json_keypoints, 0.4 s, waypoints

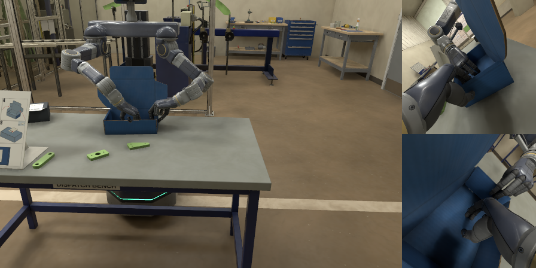R 506 63 19, -4 -11 -99, -28 95 -9, 31, tips 15 24 125, 24 70 125, 6 70 124, -10 40 66, -21 39 59. L 504 198 56, 4 -39 -92, -10 92 -39, 13, tips 15 -35 123, 24 -63 125, 6 -63 125, -10 -42 57, -22 -41 52. Base. Camera 1939 433 601, -92 -1 -40, -2 100 2
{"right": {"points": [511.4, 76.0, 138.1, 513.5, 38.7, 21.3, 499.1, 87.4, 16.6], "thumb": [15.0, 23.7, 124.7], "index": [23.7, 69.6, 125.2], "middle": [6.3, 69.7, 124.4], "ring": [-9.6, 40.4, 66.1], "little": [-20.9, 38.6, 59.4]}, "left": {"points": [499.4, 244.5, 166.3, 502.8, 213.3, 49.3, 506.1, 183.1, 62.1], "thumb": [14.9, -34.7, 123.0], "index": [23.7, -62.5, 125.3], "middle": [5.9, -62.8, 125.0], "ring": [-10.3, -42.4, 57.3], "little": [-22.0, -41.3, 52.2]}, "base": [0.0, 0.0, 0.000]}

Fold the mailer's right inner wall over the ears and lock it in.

{"right": {"points": [511.1, 75.6, 121.4, 514.2, 28.7, 6.6, 496.3, 88.5, -1.1], "thumb": [15.0, 23.3, 123.9], "index": [24.7, 76.6, 127.2], "middle": [6.1, 87.5, 130.4], "ring": [-9.7, 40.6, 66.6], "little": [-20.6, 38.6, 59.4]}, "left": {"points": [501.1, 245.6, 154.3, 504.7, 208.4, 39.8, 506.7, 189.8, 47.8], "thumb": [16.7, -48.0, 118.8], "index": [22.3, -53.5, 122.2], "middle": [5.6, -55.3, 122.0], "ring": [-10.3, -43.0, 56.3], "little": [-21.8, -41.3, 51.8]}, "base": [0.0, -0.1, 0.000]}
